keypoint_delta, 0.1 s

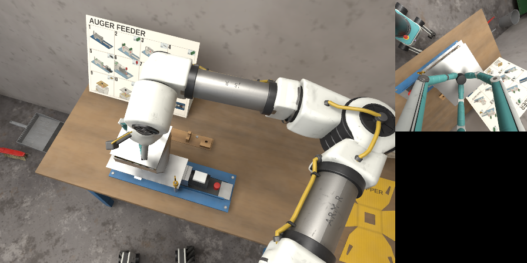R -125 668 323, -21 94 27, -9 -30 95, 21, tips 0 -17 199, 14 8 199, -15 9 199. Base. Camera 933, 4 89 46, 100 -4 0

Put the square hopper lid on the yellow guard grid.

R498501503502498508504508480t500510497i486491494m514493495 B500500500
